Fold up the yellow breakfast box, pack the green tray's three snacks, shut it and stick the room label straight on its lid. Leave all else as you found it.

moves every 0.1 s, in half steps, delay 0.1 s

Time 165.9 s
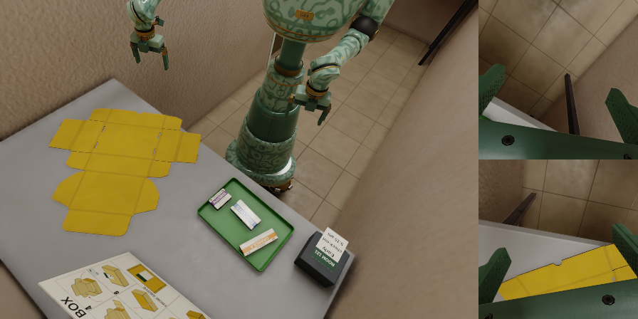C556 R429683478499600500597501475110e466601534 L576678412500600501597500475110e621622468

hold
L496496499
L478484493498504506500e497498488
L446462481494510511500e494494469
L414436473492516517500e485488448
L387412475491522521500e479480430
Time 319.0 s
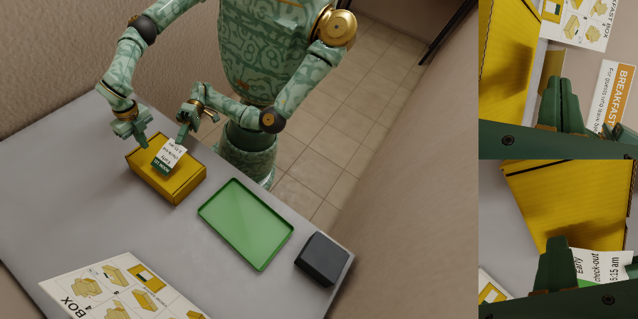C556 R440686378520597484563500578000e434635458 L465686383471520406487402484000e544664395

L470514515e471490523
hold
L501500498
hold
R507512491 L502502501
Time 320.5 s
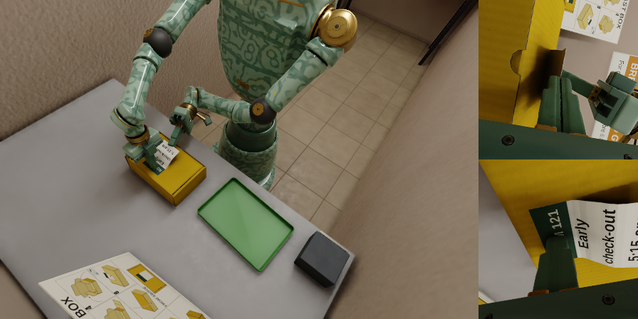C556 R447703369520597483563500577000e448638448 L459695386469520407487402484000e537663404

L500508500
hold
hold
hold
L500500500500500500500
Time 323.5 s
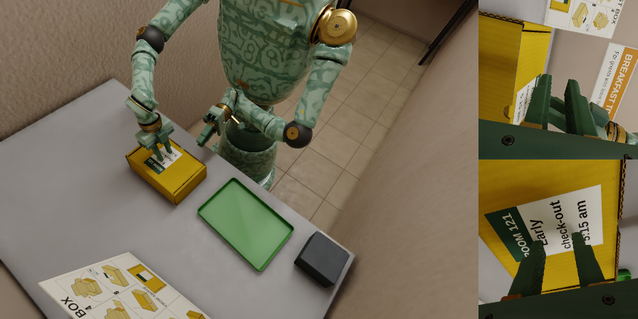C556 R455700380520597483563501577030e439644459 L484688385450521416487402484016e564663382

R503520502
R502506501
hold
hold
R491462508 L500462500500500500540
R478420518500500500540 L502428501500500500540
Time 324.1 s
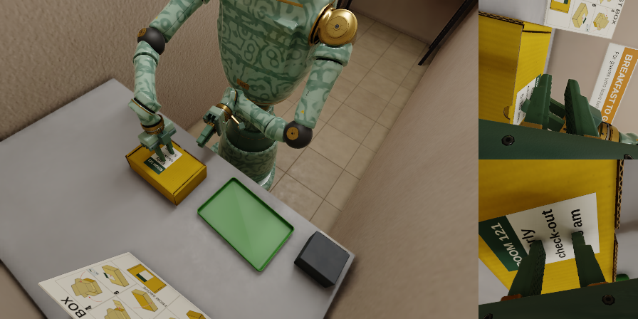C556 R456703380520597483563500577030e439646461 L484689385450521416487402484016e564663382

R455400528500500500540 L502442501500500500529
R441410540502500501538 L502476501
R433416544
R437424542 L500500500
R458450528
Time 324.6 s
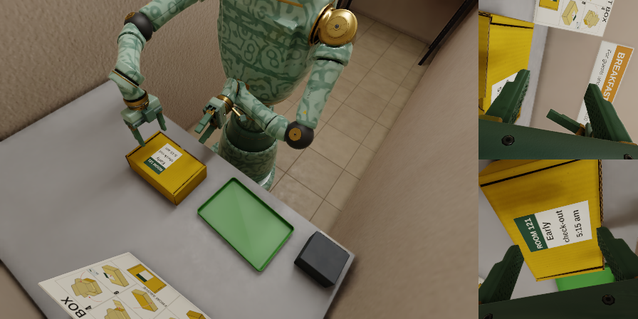C556 R446684387519597483563501577080e427636468 L485678385450521416487402484060e564663381

R483478512
hold
hold
hold
hold
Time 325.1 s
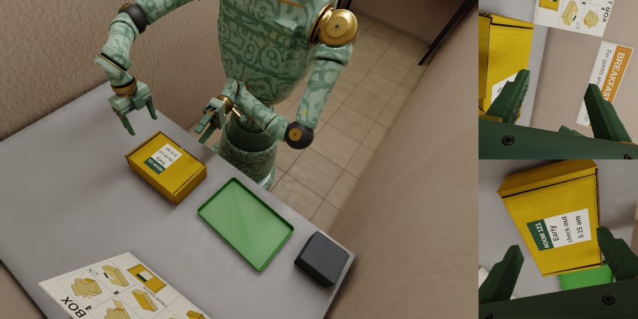C556 R439676391520597484563500577080e424633471 L485679385450521416487402484060e564663381

hold
hold
hold
hold
hold
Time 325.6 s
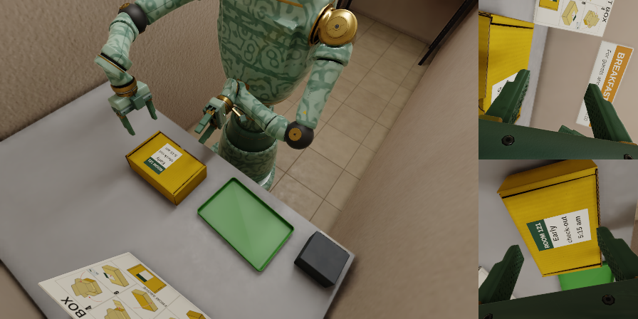C556 R439676391520597484563500577080e424632471 L485679385450521416487402484060e564663381

hold
hold
hold
hold
hold
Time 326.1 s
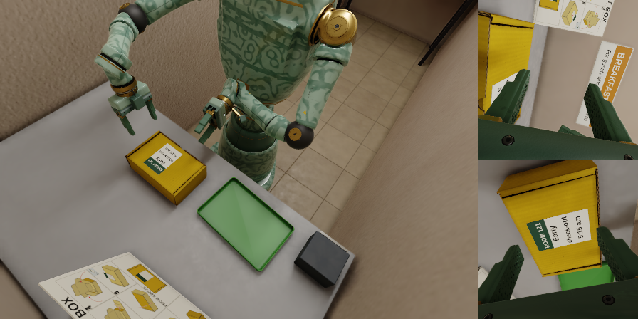C556 R439676391520597484563500577080e424632471 L485679385450521416487402484060e564663381

done
